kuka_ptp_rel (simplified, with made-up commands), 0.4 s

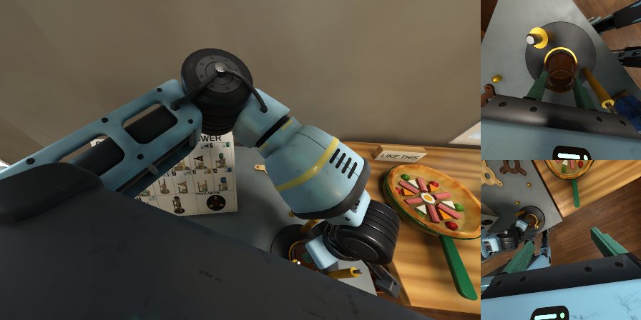R joints 19 123 35 108 -47 104 -145, 335 -369 1268, 0 0 -100, 0 -100 0, 110. L joints 120 -15 -112 99 95 -65 -25, 292 -132 889, 0 0 -100, -69 72 0, 49. Torso joints 449. Base. Head 20 52. Camera 159 26 1357, 58 21 -78, 34 -94 0

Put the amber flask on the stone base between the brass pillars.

L: PTP_REL {A1 -0.78, A2 -0.17, A3 -0.79, A4 -0.31, A5 -0.76, A6 0.50, A7 0.10}
L: GRIP(43.9)
